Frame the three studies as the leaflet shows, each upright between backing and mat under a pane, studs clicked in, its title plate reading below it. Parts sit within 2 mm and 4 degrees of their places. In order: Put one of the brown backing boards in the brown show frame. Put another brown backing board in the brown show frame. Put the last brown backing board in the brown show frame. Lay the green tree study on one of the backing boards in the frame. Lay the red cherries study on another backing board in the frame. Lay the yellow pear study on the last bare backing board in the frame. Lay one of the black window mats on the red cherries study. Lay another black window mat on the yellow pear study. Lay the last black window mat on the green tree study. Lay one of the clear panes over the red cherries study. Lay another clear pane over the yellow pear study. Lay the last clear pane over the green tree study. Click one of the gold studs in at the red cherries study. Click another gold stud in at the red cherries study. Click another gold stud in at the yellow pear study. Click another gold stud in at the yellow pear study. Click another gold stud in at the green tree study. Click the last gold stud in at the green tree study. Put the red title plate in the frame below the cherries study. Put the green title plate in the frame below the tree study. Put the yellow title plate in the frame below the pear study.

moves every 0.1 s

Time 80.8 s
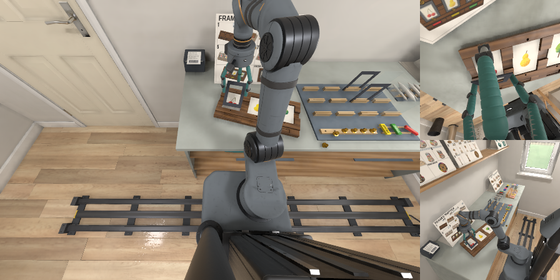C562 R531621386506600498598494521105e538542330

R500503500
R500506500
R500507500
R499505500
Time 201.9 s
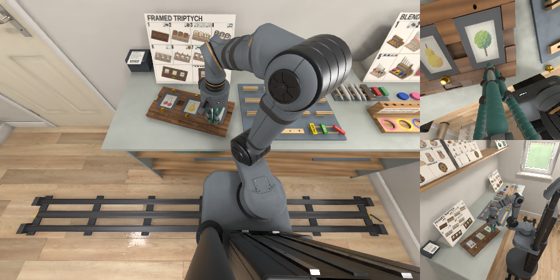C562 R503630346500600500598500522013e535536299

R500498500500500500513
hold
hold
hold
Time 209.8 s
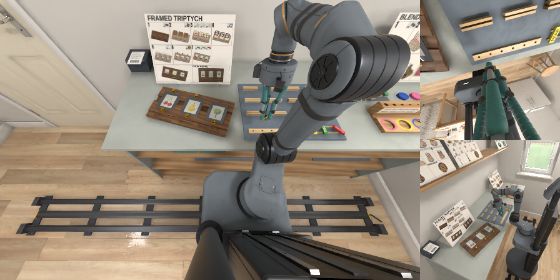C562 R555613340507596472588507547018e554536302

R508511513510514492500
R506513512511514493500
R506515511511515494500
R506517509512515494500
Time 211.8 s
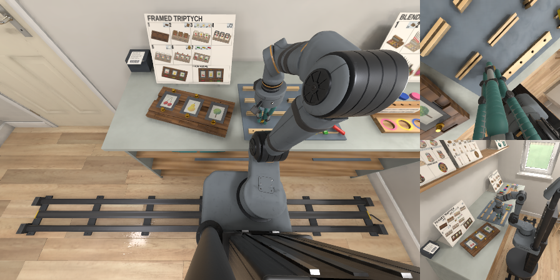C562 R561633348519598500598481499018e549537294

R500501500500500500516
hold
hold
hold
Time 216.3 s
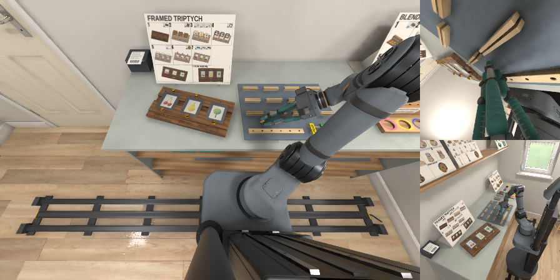C562 R564634347430571508570571492022e588541309

R499500500500500500485
hold
hold
hold
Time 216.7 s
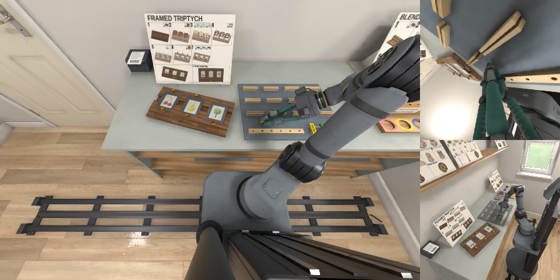C562 R564634347430571508570571492014e588541308

hold
hold
hold
hold
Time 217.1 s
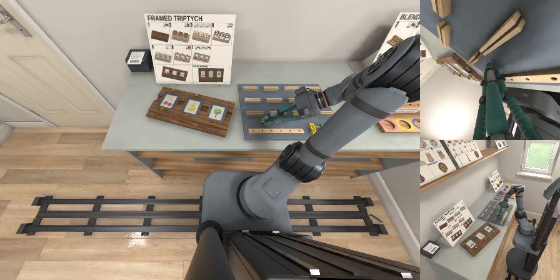C562 R564634347430571508570571492013e588541308

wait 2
R500497500
R500493500
R500489500
R499485500
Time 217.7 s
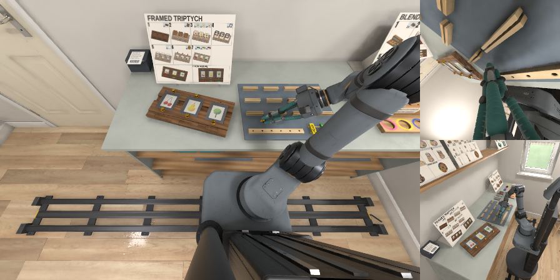C562 R564631347430571508570571492013e587540307

R495479503501499497500
R488473506501497493500
R476472512501496488500
R466475519502495486500
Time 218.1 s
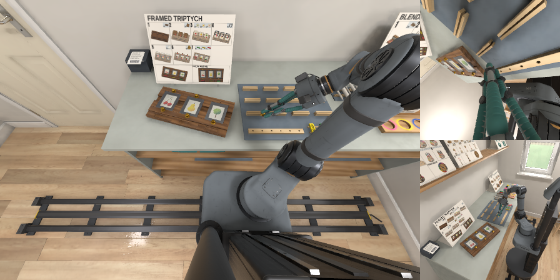C562 R559621350438578507578563495013e576537300

R460482522502494485500
R459487523502494484500
R460492523502494483500
R461495522501494484500
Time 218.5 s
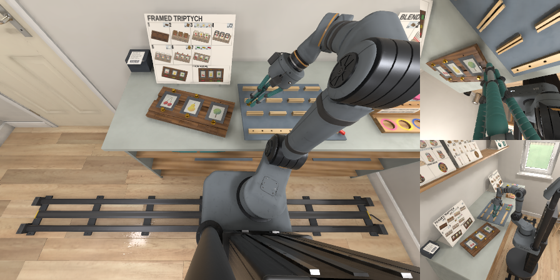C562 R542614360458591504591541504013e561536300

R460499522501493484500
R460502522501493484500
R460507523501493484500
R461511522501494485500
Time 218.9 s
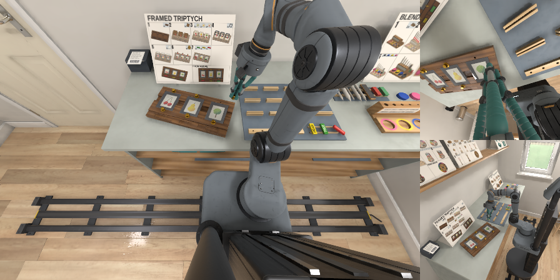C562 R525615370482598501597518515013e547537311

R467516519500495487500
R475519514500496490500
R485519509500497493500
R493516504500498496500
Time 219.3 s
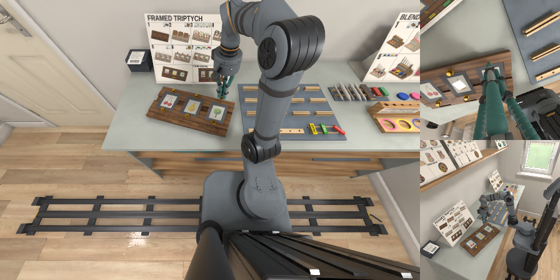C562 R513623377498600500598502521013e535539322

R498511501500499498500
hold
R501501500
hold
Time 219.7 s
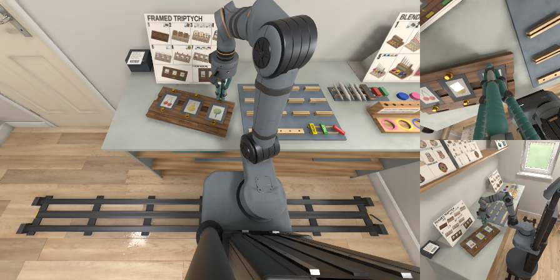C562 R513626377500600500598500522013e533539323

hold
R500504500
R500508500
R500508500
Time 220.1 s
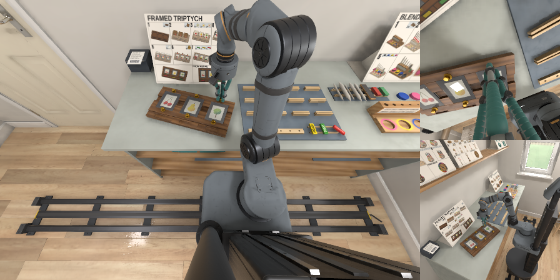C562 R513628377500600500598500522013e533539323

R500506500
R500505500
R500506500
R500507500
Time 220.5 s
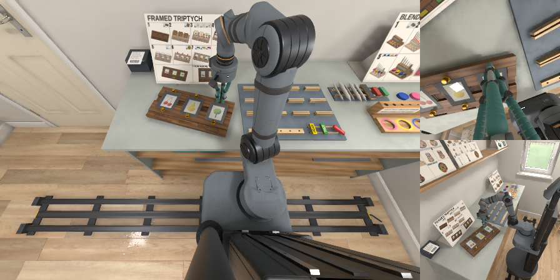C562 R513630377500600500598500522013e533540324

R500507500
R500507500
hold
hold
R500503500
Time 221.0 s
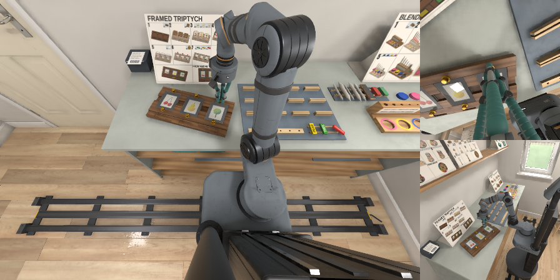C562 R512630377500600500598500522013e533540324

R500499500
hold
hold
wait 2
R500498500500500500514
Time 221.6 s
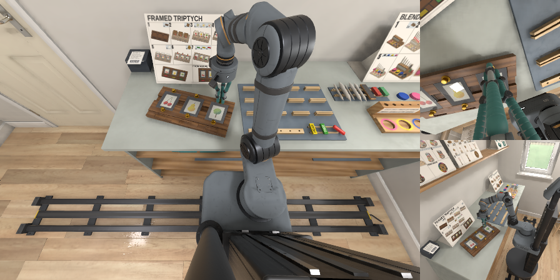C562 R513630377500600500598500522013e533540324

R500498500500500500513
hold
hold
hold
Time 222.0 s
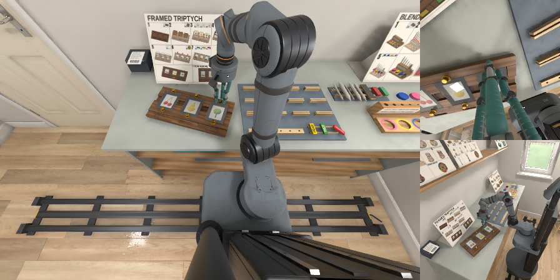C562 R513630377500600500598500522026e533540324

R500501500
hold
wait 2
R500497500
R500494500
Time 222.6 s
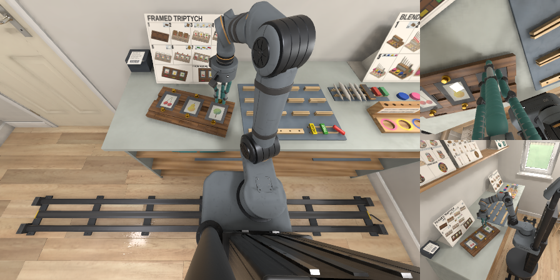C562 R513629377500600500598500522026e533540324

R500492500
R502490499500501500500
R511484497500505500500
R523478494500511501540
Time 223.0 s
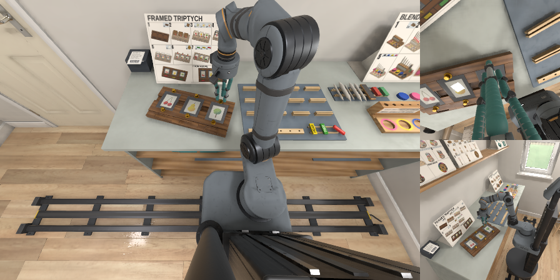C562 R515624376500600500598500519026e535539321

R537479490499517502540
R546484488499521502540
R550489487498522502540
R549491487498523502536
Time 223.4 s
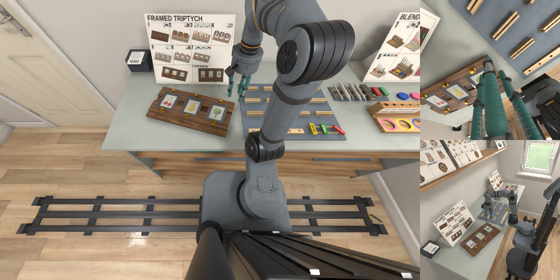C562 R532617372496600500599504490050e544537313

R547494488498523501500
R545495488498523501500
R544497488497523502500
R544497488497524502500
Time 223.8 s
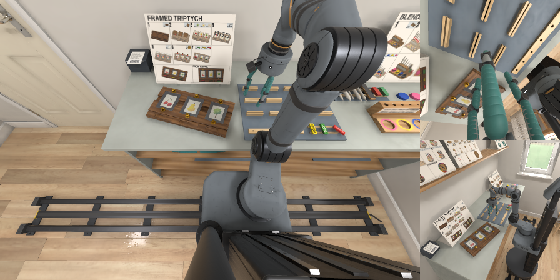C562 R552614366493600499590506457077e552537308

R542498489497523501500
R541498490497523501500
R541499490497523501500
R541500490497523501500
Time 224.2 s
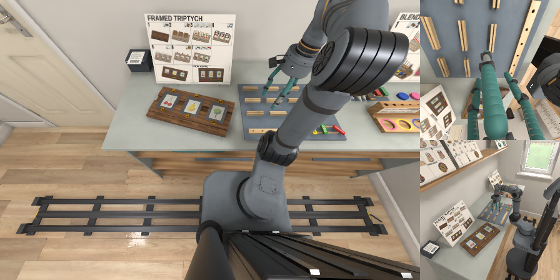C562 R570614361489599498569506428077e558537307

R540500490497522501500
R539500489497522501500
R540501490497523501500
R540501490496523501500
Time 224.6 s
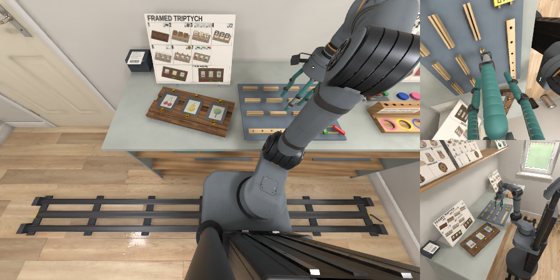C562 R587614357486599498541504409077e566537308

R540502490496523501500
R540502489496523501500
R541503489496522501500
R542503489496522501500
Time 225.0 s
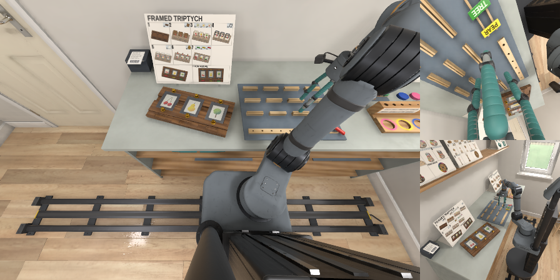C562 R605614352483599497508498400077e576539311

R543504489495523501500
R544505489495522501500
R545506489495522501500
R547507488495523500500
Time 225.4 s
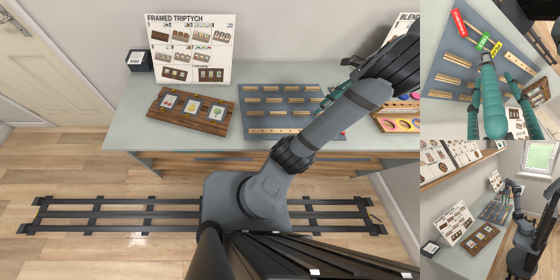C562 R624616347479598496474490404077e592544314

R548510487495522500500
R548512487496521501500
R543514489496518501500
R535515491497514500500
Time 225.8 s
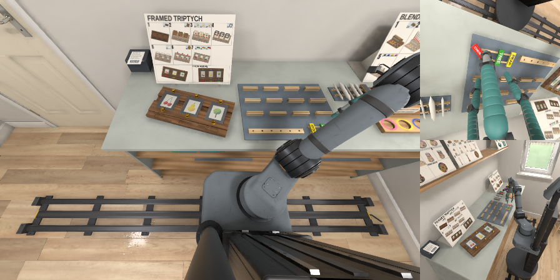C562 R643621342476597495446483417077e610553316

R523515495498510499500
R513513498499506499500
R506509500499503499500
R502504500
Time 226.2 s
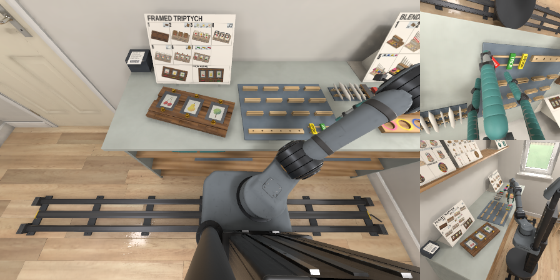C562 R650627340476597495437481424077e616558316

R500501500
hold
hold
R500509500501501500500
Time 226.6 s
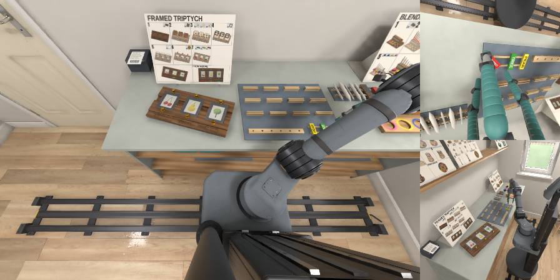C562 R651627340476597495437481424077e616558316

R500517499
R500517499
R500511499
R500507500
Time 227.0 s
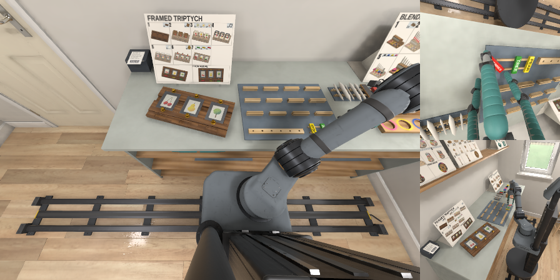C562 R650634339476597496437481425077e615558316

R500504500
hold
hold
hold
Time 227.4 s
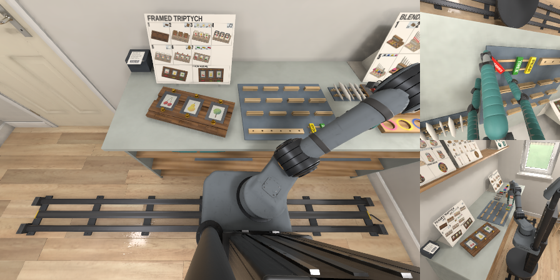C562 R650635339476597496437482425077e615558316

R501500500500500500483
hold
R500500500
hold
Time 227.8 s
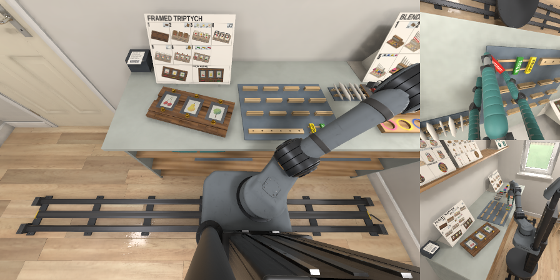C562 R651635339476597497437482425066e615558316

hold
hold
hold
R500500500500500500505
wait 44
R500498500
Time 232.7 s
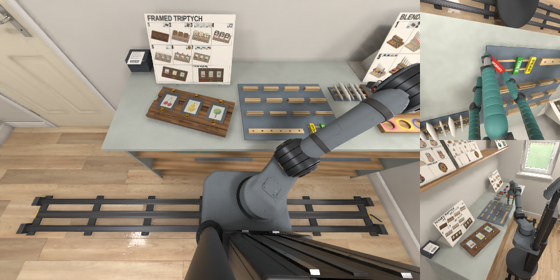C562 R651635339476597496437482425065e615558316

R500494500
R500489500
R498485501500499500500
R489482504501495500500
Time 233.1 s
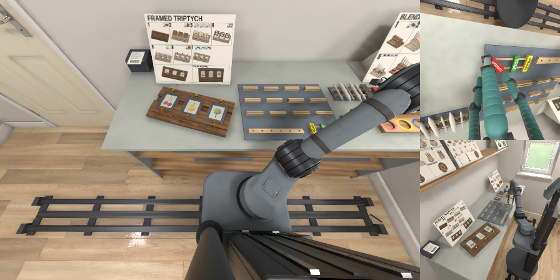C562 R650630340476597497437482425065e615557316

R477480507503491499500
R463481512504487498500
R453484514504483497500
R449488516504481497500
